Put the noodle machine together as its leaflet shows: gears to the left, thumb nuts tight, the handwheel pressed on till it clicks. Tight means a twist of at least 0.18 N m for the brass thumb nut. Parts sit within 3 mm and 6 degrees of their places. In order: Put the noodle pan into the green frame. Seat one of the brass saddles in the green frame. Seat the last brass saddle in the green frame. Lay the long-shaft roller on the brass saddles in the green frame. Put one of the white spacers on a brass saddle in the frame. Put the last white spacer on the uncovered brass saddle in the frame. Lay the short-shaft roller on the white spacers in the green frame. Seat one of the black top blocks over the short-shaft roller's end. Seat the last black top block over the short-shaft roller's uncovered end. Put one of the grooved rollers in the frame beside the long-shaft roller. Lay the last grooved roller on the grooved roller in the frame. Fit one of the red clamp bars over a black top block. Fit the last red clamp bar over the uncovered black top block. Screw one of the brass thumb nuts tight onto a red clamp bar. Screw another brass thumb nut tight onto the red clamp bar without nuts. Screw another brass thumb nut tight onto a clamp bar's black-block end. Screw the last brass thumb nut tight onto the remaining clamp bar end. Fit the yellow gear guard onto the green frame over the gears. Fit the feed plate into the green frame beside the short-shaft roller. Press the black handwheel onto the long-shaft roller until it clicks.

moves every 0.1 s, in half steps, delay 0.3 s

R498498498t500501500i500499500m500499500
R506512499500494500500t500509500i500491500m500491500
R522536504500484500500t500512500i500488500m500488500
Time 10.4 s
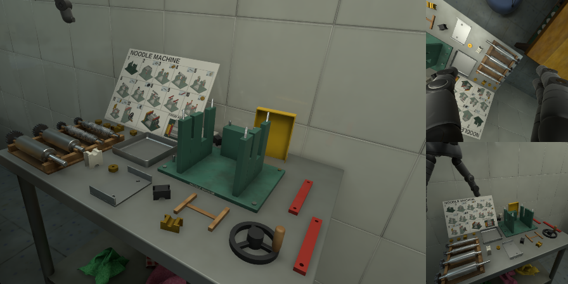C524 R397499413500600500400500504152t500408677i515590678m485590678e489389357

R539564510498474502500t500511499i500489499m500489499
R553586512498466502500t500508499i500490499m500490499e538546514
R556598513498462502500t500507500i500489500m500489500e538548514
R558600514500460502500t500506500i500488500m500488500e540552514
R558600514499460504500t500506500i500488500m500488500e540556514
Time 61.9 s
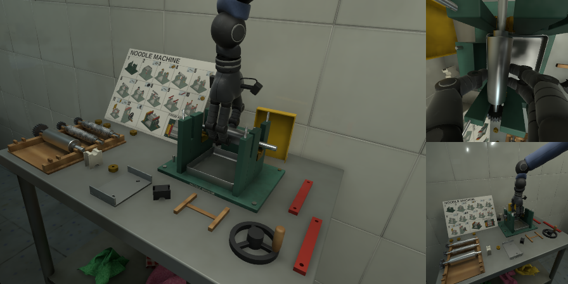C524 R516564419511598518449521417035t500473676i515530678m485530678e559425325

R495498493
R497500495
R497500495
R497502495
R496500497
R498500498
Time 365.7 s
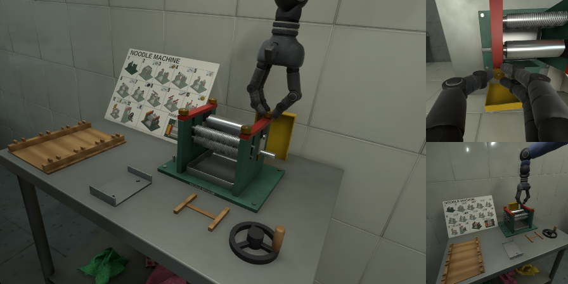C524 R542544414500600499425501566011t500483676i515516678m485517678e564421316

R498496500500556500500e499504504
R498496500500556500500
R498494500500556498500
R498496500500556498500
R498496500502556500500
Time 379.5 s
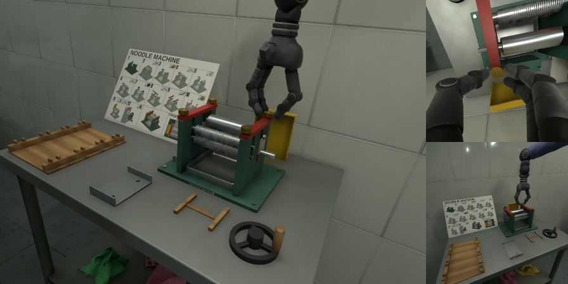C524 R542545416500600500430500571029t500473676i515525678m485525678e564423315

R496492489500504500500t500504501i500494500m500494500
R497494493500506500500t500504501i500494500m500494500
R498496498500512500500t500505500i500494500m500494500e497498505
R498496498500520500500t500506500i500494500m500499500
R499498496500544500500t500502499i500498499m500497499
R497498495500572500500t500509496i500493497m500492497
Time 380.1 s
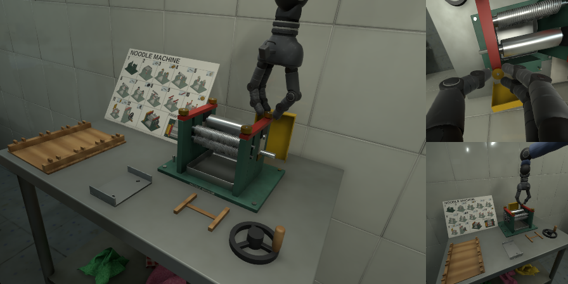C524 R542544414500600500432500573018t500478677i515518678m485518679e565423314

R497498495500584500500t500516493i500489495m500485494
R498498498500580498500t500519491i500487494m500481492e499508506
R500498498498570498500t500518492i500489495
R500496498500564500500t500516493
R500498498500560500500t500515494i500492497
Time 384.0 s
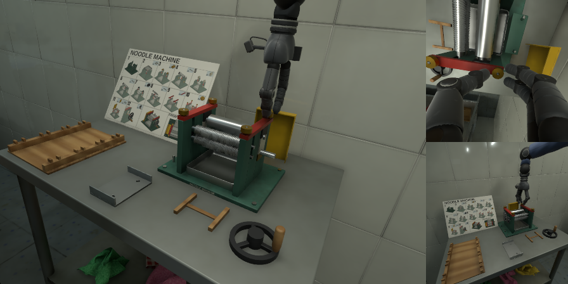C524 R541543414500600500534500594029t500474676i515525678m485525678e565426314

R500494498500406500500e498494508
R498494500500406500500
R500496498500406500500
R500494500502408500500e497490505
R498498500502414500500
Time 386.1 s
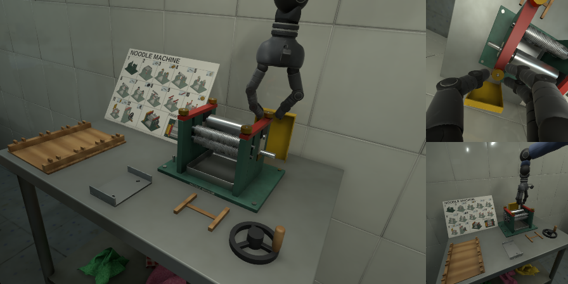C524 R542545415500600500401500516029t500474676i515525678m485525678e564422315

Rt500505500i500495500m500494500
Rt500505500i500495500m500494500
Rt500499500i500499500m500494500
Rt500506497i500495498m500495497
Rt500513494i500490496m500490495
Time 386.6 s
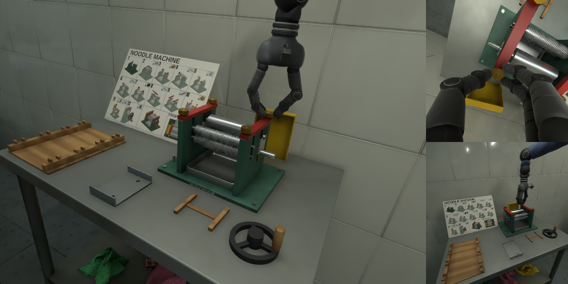C524 R542544415500600500401500516017t500479677i515519678m485518679e564422315

R498498498t500517493i500489495m500489494
Rt500513495i500492497m500491496
Rt500515495i500490497m500489496
R496496497500506500500t500516493i500489496m500488495
R496496497500512500500t500517493i500488495m500487495
R496496497500522500500e497496505
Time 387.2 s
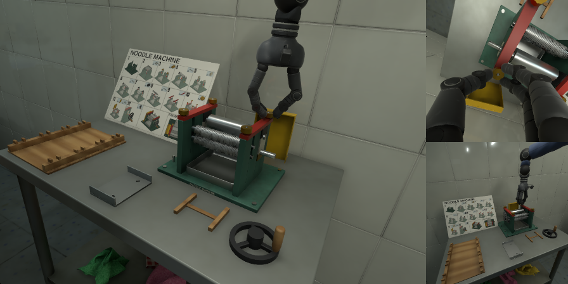C524 R542545415500600500401500516014t500481676i515517677m485516678e564422315

R496496497500530500500
R496496497500538500500
R497496495500542500500
R496496497500534500500
R496496497500524498500
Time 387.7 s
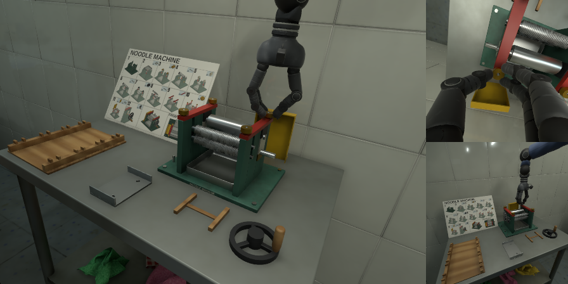C524 R542545415500600500406500534013t500481676i515517677m485516678e564421315

R496496499500518498500
R498496500500516500500
R498496500500516500500i500491497
R498494500500518500500
R498494500500528500500
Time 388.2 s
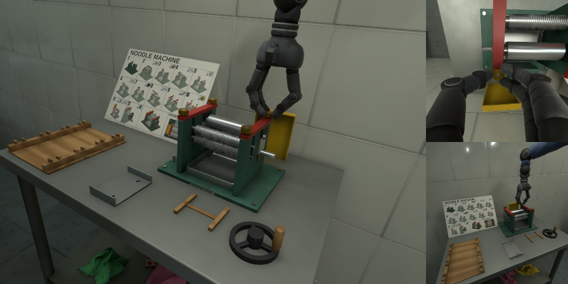C524 R542545415501600500417500555012t500481676i515516677m485516678e564422315

R498496500500540500500
R498496498500546500500
R498496500502546500500i500493498m500485495
R500496500502536500500
R498496498500492500500
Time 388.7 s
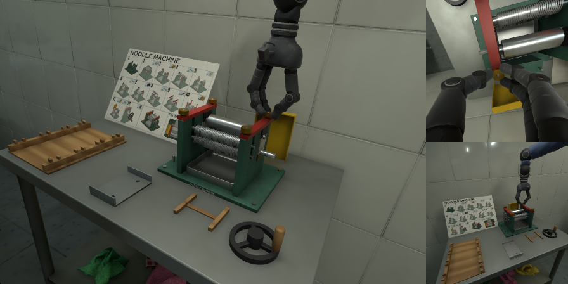C524 R541545414500600500435500576011t500481676i515514676m485517678e564423315

Ri500495498m500483493
hold
hold
hold
Rt500513495i500496498m500487495
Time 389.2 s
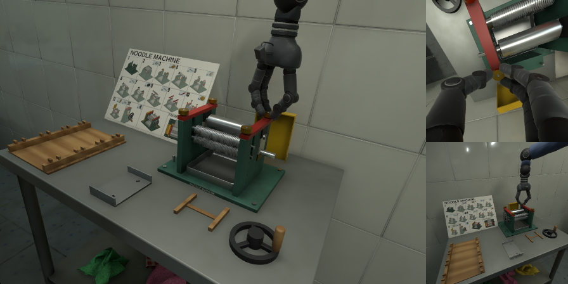C524 R541545414500600500441500581012t500481676i515513677m485517678e565424314

Rt500504499i500499500m500496499
Rt500499500i500501500m500501500
Rt500498500i500502500m500502500
Rt500497500i500504500m500503500
Rt500496500i500505500m500504500
Rt500493500i500510501m500507500
Rt500496500i500511501m500505500
Ri500507501
Ri500502500
hold
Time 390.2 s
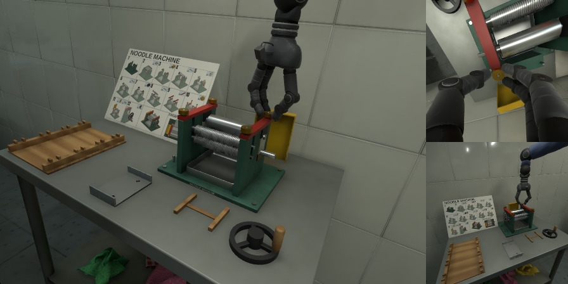C524 R541545414500600500442500581021t500477676i515518677m485522679e565424314

hold
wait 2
R498470498t500491500i500508500m500508499
R498446502t500483500i500517500m500517499
R505454515500494498500t500476500i500524500m500524500
R514480533502486498500t500474500i500526500m500527500
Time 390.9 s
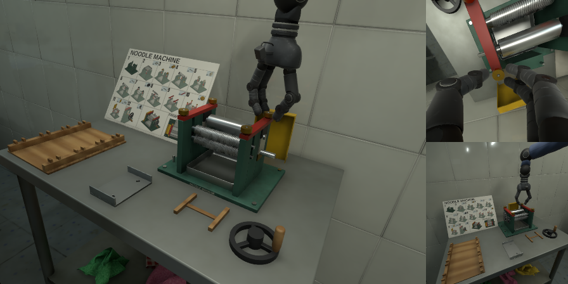C524 R541545414500600500442500581030t500473676i515526678m485526679e565424314

R526502564503476496500t500473500i500527500m500527500e473500552
R538516587505466495500t500472500i500527500m500527500e464504570
R541520600507462493500t500482500i500520500m500520500e459510575
R542520596507464493500t500488499e456516577
R534512576505470493500e458512565
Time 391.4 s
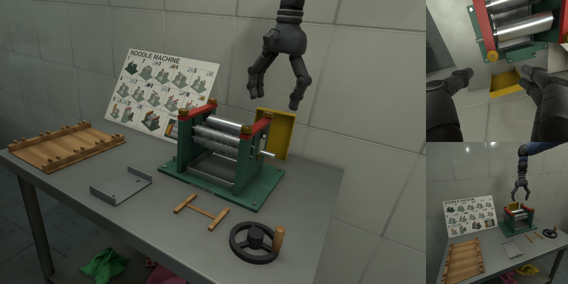C524 R546538425501600502431499572103t500436677i515562679m485562679e563422319

R523504549505480493500t500497500
R510498522505490495500t500499500
hold
R498496498t500501500
hold
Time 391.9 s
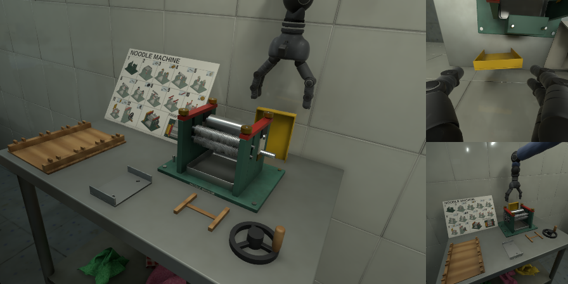C524 R556543446504600506414500552134t500420676i515577679m485577679e553423335

hold
hold
R496524499
R498550502
R500556502
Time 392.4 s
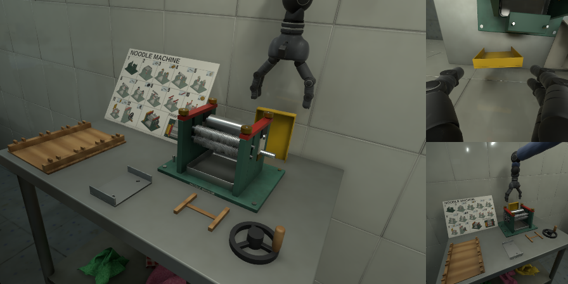C524 R556543446505600507414501551134t500421676i515577679m485577679e552424336

R500544502502500500500
R498522500
hold
hold
hold
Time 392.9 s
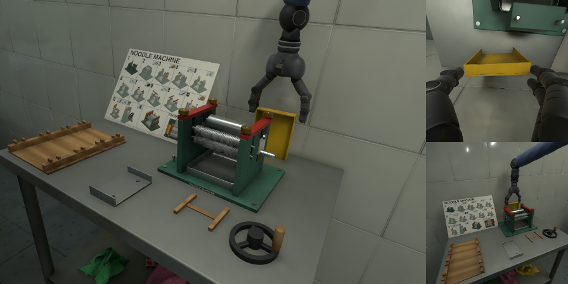C524 R556555447504600507414500551134t500421676i515577679m485577679e550429338

Rt500505500i500497499m500497499
Rt500512500i500489499m500490499
R496498497t500512500i500489500m500489500
Ri500488500m500488500
Rt500496500i500500501m500488500
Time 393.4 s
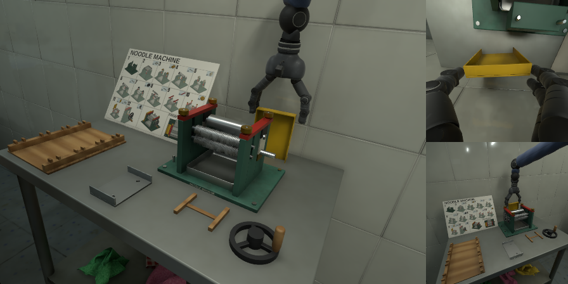C524 R556555447505600508414500551129t500424677i515575678m485575678e550430338

Rt500493500m500488500
Rt500503501i500494501m500498500
R498496498t500521501i500479500m500489500
Rt500536499i500470499m500480499
Rt500537498i500468498m500478498
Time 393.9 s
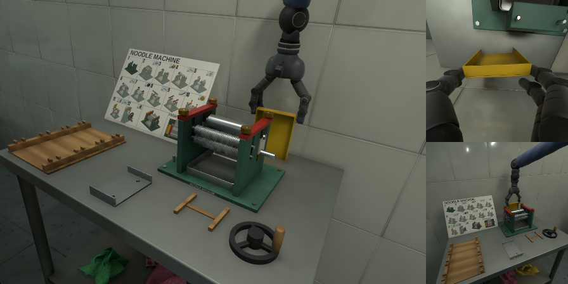C524 R556555447505600508414500551115t500426677i515569678m485557678e550430338

Rt500537497i500461498m500481498
Rt500536496i500455497m500488498
hold
Rt500533496
Rt500528498i500460499m500502501
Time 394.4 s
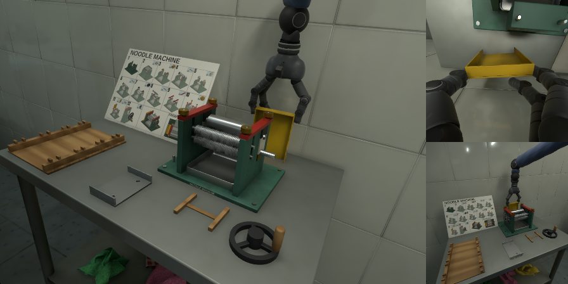C524 R556556447505600508414500551093t500437677i515571677m485533676e550430338

Rt500524498i500462499m500505501
Rt500520499i500464500m500507501
Rt500518500i500466501m500507501
R496492497t500518500m500506501
Rt500520499i500460499m500502500
Rt500525498i500457498m500497499
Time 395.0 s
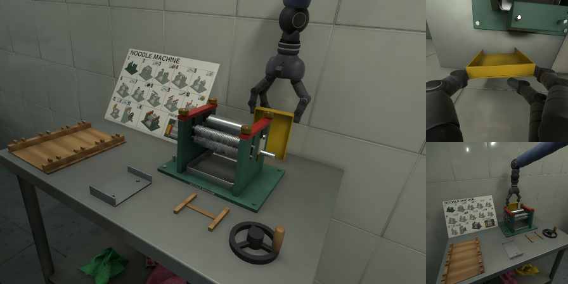C524 R556556447505600508414500551093t500438676i515573677m485533676e550430338

Rt500528498i500456498m500494499
Rt500529498
R496480497t500528499i500458499
R492456498500498500500t500526499i500462499m500501500
R481430504500492500500t500524499i500463500m500502500e497472514
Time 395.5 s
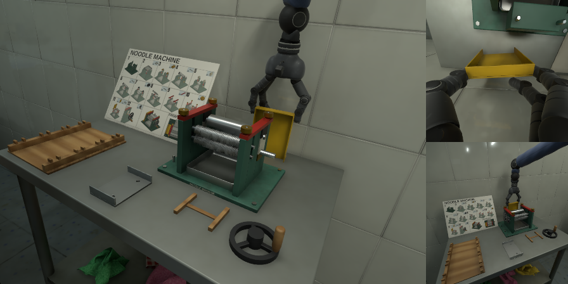C524 R556555447505600508414500551094t500437676i515572677m485535676e550430338

R469414512498486502500t500522499i500465500m500503500e490464520
R459402520498482502500t500521500m500503501e484464527
R456400524498480500500e482464529
R455402524498478500500t500523499i500460499m500501500e479458533
R451404521498476502500t500524499i500459499m500499500
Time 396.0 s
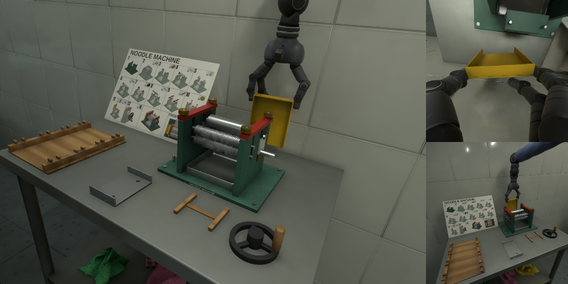C524 R553545448504600508412500547093t500437676i515572677m485534676e551423338

R439410520498472502500e477452532
R422430513498466502500t500525499m500498500e471438535
R407448508498458500500i500460499e469432535
R398468502498454500500t500524499i500463500m500500499e469442531
R393486493498456502500t500523499i500464500m500501500e472468529
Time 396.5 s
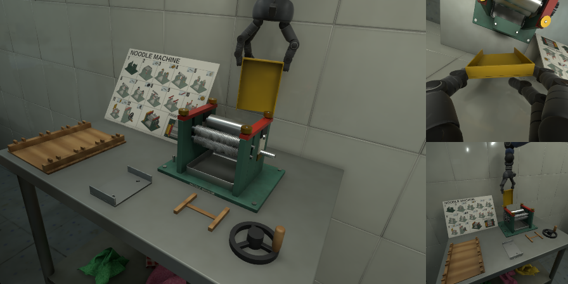C524 R540518455502600508403500525094t500437676i515572677m485535677e548411342

R394494487500462502500e479490522
R396496479500468502500t500522499i500461499
R396498471499478504500t500523499i500460499
R395498463499486504500
R400500458499492504500e495504507
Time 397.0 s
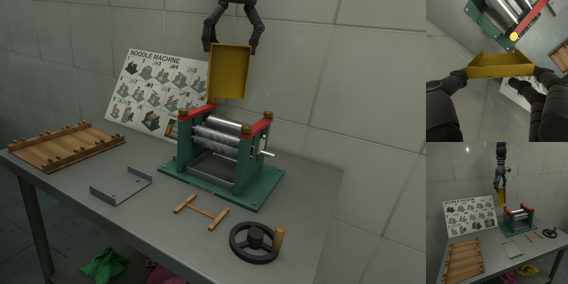C524 R515511456499600507401500489094t500437676i515572677m485535676e542397348

R403502456499494506500e495504507
R403508452499494506500
R423530454499482504500
R459562459502462500500
R491586465502448500500
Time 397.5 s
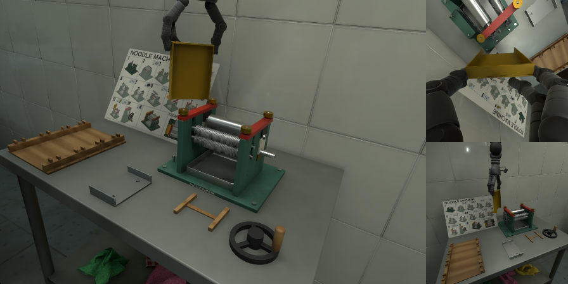C524 R485512446496600506404498472094t500437676i515572677m485535677e541397350

R516596471502442498500
R529590475504442499500
R536580473504450499500
R536556473504466499500
R536530473502484498500
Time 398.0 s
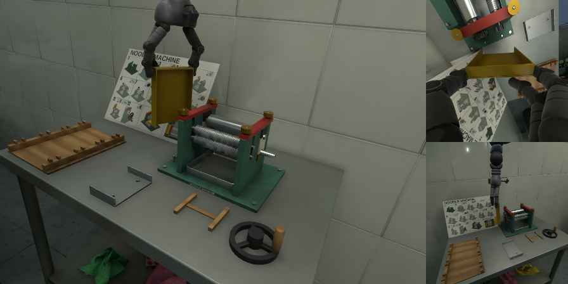C524 R476531436494600505420498440094t500437676i515572677m485535677e541405350

R529508477
R513498488
hold
hold
hold
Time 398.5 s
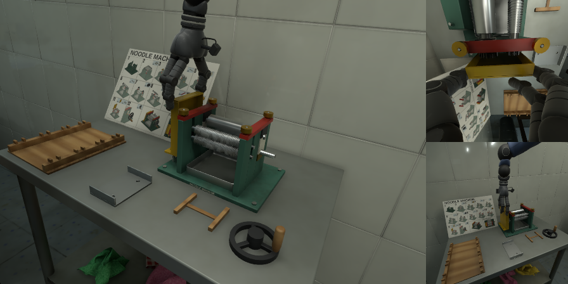C524 R486545430494600505439500420094t500437676i515572677m485535677e546411345

hold
R500496498
hold
hold
hold
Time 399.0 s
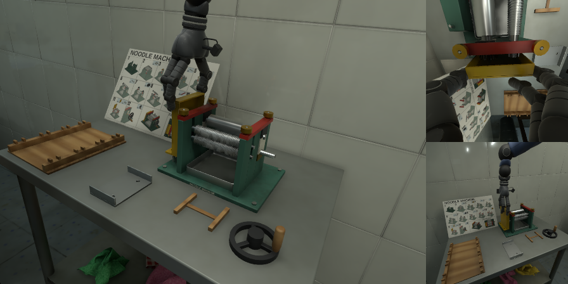C524 R486545430494600505439500421094t500437676i515572677m485535677e547411344

R498498498
R501500494500500502500
R504502493
R506502491
R504500493500500502500
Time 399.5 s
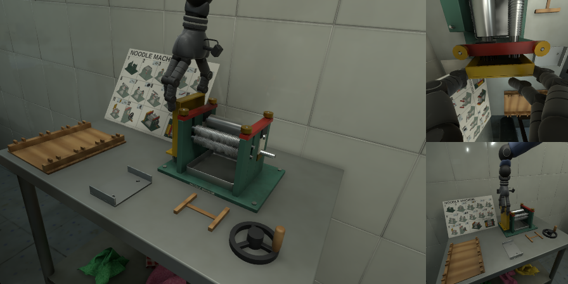C524 R487546430493600505439500421094t500437676i515572677m485535677e547411344

R501500496
R498502498
R496504497
R496506497
R498506498
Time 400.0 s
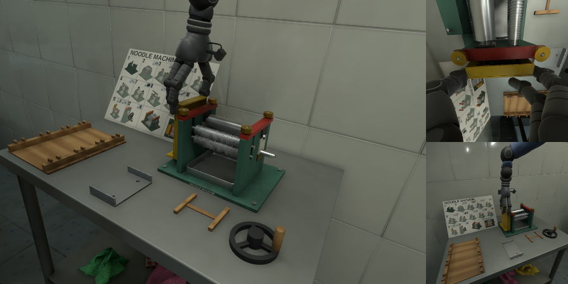C524 R488547429492600505439499421094t500437676i515572677m485535677e548412342

R498506498
R498506498
R498506498
R498506498
R498506498
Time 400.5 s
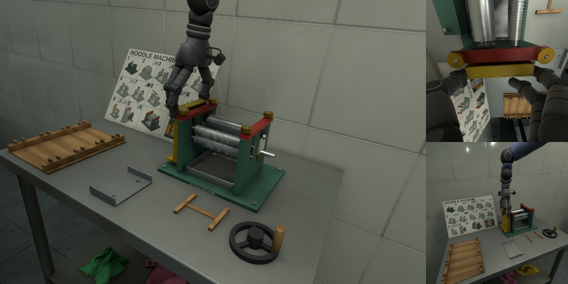C524 R488550429492600505439499421094t500437676i515572677m485535677e548414343

R498506500
R498506500
R498496498
Ri500462500
R498496498i500460500
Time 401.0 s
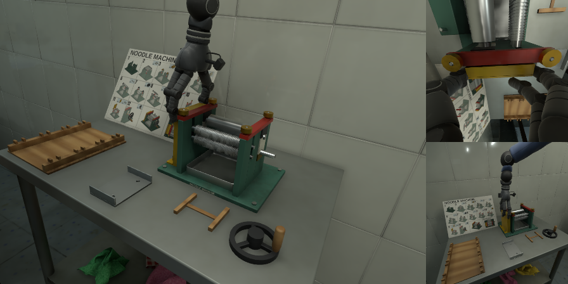C524 R488553429492600505439499421094t500437676i515572677m485535677e547415343

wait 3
Rt500522499i500465500
Rt500510500i500482502
Rt500499500i500500501
Rt500498500i500502500m500502500
Rt500497500i500502500m500503500
Rt500497500i500503500m500505500
Rt500493500i500507500m500515501
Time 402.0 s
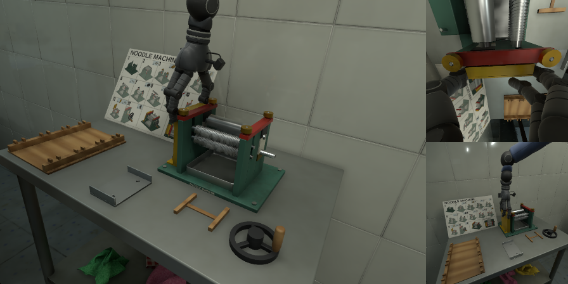C524 R488553429492600505439499421097t500435676i515574677m485535677e547415343

Rt500487500i500512500m500531501
Rt500490500i500510501m500532501
Rt500495500i500503501m500524500
Ri500496500
Rt500501500i500493500
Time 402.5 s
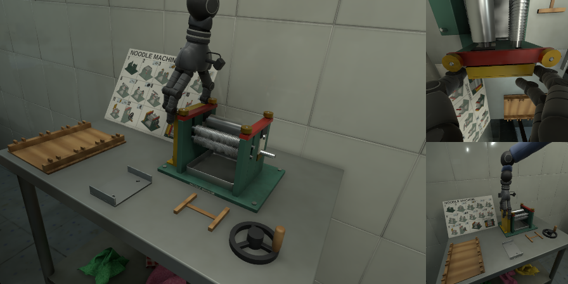C524 R488553429492600505439499421124t500425676i515585677m485558679e547415343

Ri500493500
Ri500494500
Ri500495500
hold
hold
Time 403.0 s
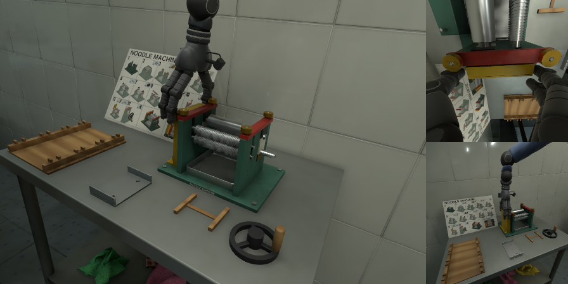C524 R488553429492600505439499421132t500423676i515579678m485575678e547415343

R498492498
R499470496
R499450494
R489448482500500498500
R476462465498498498500
R458474445497496495500
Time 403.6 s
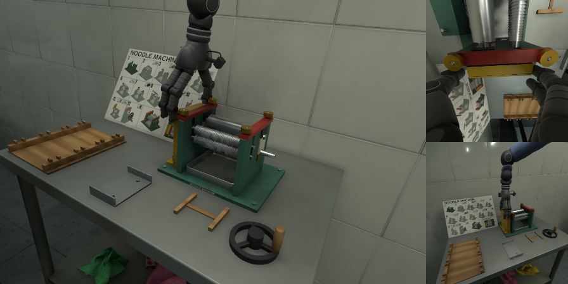C524 R488552428492600505439499421130t500423676i515575678m485575678e548414343

R443480426497494495500
R430480411497494495500
R425480404495492495500
R424484401495492495500
R425496404495492495500
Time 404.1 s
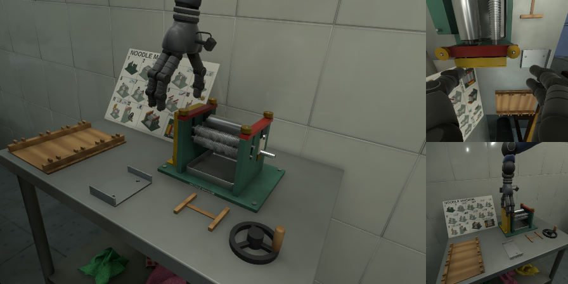C524 R480541417494600504441500419130t500423676i515575678m485575678e550411339

R432528411495492495500e473504535
R441560425495494495500e467516542
R461590451e473548531
R483610474e480568518
R496610489e485564511
